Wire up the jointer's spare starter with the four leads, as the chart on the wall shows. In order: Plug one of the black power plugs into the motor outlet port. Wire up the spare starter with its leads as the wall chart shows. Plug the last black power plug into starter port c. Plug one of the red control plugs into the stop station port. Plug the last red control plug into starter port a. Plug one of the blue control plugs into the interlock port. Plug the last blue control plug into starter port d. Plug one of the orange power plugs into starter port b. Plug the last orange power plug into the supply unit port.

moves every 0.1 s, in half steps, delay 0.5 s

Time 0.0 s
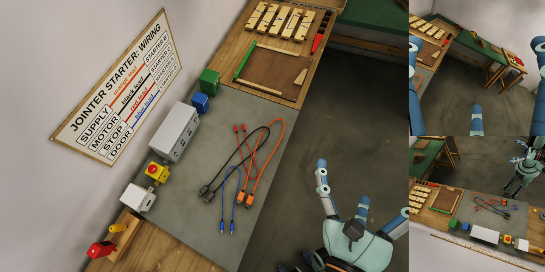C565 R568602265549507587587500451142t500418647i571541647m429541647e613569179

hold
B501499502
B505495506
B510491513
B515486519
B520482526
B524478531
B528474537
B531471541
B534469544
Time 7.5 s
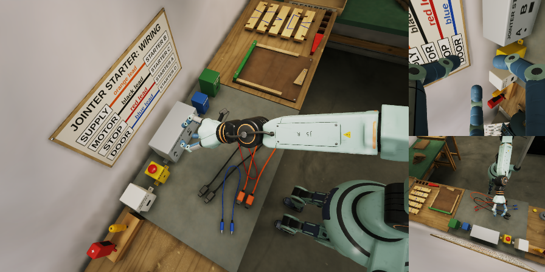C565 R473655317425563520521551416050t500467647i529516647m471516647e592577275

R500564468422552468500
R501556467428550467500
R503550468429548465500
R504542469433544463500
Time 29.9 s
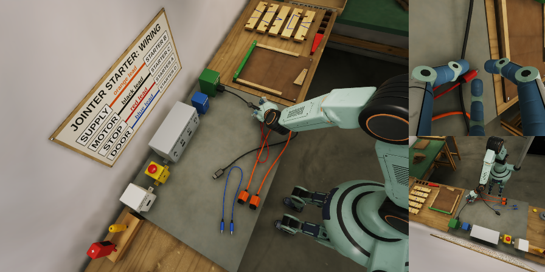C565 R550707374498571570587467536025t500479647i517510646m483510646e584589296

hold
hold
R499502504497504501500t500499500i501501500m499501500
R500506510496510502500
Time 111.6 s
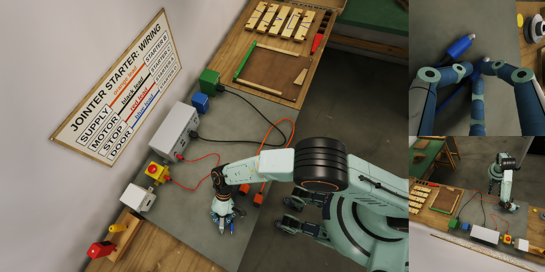C565 R496726246494573432410466472013t500486645i511506644m486510647e554612277

hold
R498498499
R498490499
R500478500t500502500i500500501m503494498
R501470503i501500501m502495498
R501466503
R500470500
R500482500
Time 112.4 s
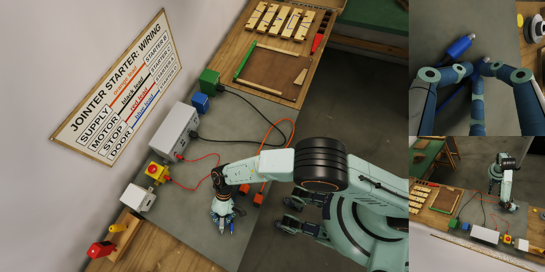C565 R496725245494573432410466472013t500485646i510506644m487509646e554611277

hold
R500500500
hold
R500498500
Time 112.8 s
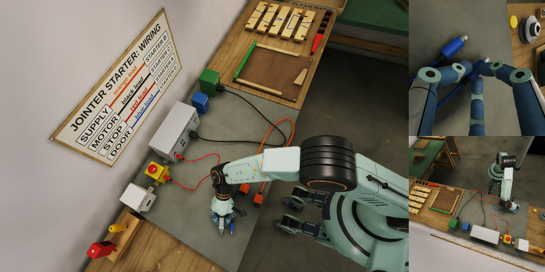C565 R496719246493573432410466472014t500484647i511506645m487508646e557607277

R497492505501506503500
R493484510504512505500
R489468516507520507500
R484456523508526510500
R481452528505530513500
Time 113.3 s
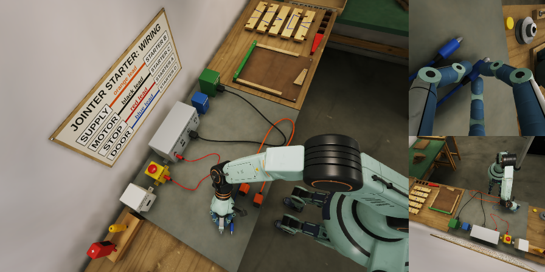C565 R496717246493573432410466472014t500484647i511506645m486508646e557606277

R477454530504532515500t500504498m501496499
R474458533506534516500
R472464537505532518500
R471472538505530518500
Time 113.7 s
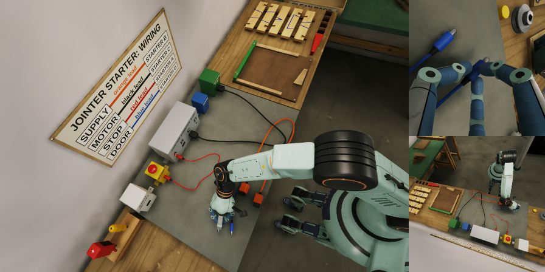C565 R493711249480575437409462483014t500484647i511506645m487508646e563599276

R468478539506532519500
R469482537506532519500
R469484537506530519500
R468484539509530518500m504496498
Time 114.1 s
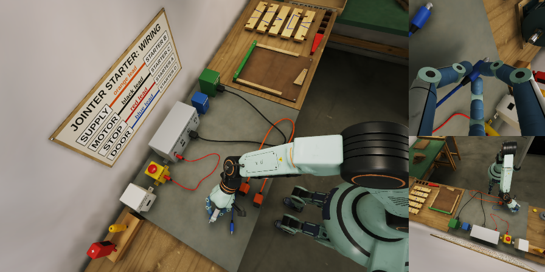C565 R487702256457573447413451503014t500485646i511506645m486508647e571591276

R468482539510532517500m503496498
R467482538510534517500m504496498
R465484539513534516500t500504498i499500499m504495498
R465484539513532514500t500505498i498499499m506495497
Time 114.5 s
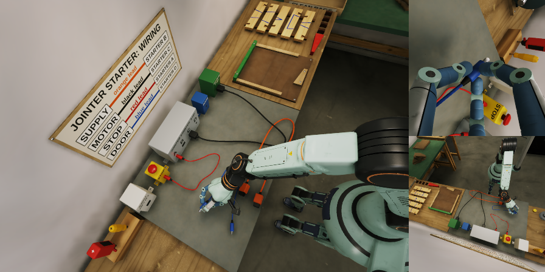C565 R479697265436567462424439520014t500485646i511506645m485508647e574588275

R465484539512532511500t500506498i497499499m506494497
R465484539513532509500
R463482540513534509500
R463480540510534507500
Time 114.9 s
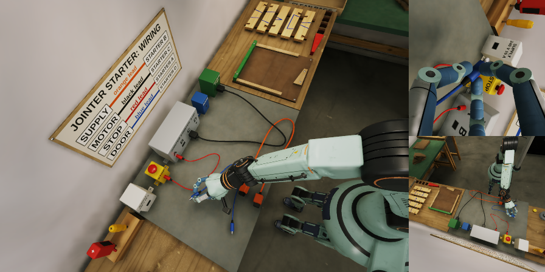C565 R471694275422560485438428531014t500485646i511506645m486508647e574587273

R462480541511534505500
R460482543511534505500
R458482546509536504500
R455484547508536503500
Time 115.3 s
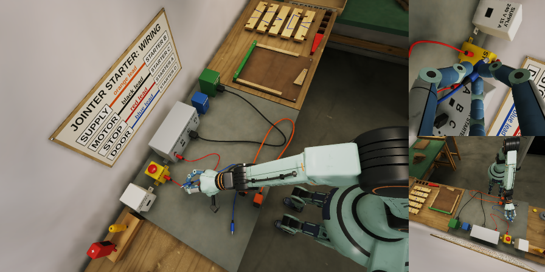C565 R464690284417555510452421538011t500485646i509505644m486509647e572589270

R451488546509538504500
R448498547508538506500
R449506545507536507500
R449510542509536508500
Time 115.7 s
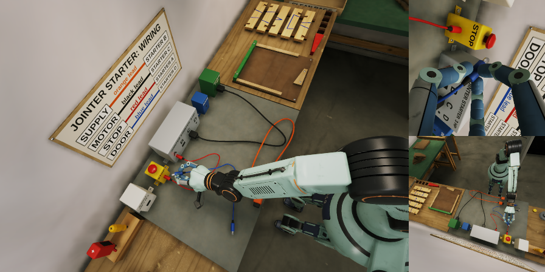C565 R455686294421551534464417542011t500485646i508505644m486509647e567593268

R454512539510534510500
R466510528509524508500
R477506518505514506500
R489502509502508504500i501500500m504494497
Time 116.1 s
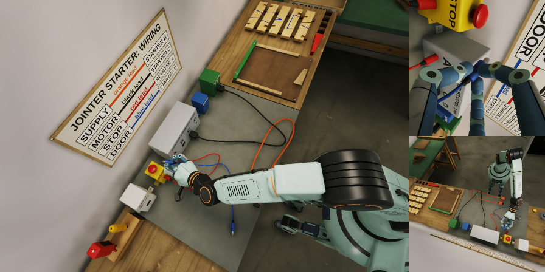C565 R445685304431546556479413546011t500485646i508505644m486509647e557603266

Rt500503498i503501501m503496498
R500500500502500501500
hold
hold
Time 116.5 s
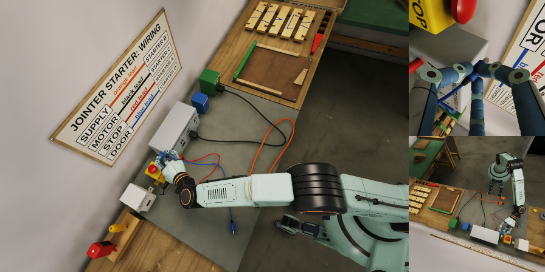C565 R437687311441540570492410544011t500485646i508505644m486509647e549616264

R499504504
R500510510
R501514513
R505512511
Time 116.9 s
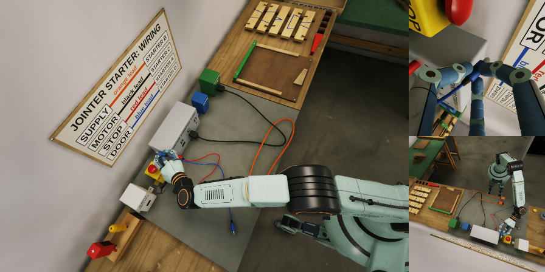C565 R437687311442539571493410543013t500485646i511506645m486509647e548617264

R506510509
R505512511
hold
Rt500503499i498500499m502491498
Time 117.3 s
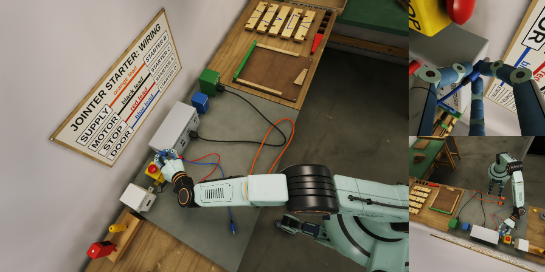C565 R437689313441539571493410543013t500485646i511506645m486509647e548618265

R502506501t500503499i497498499m503491498
Rt500504499i496498498m504490497
hold
Rt500502499i497498499m504494497
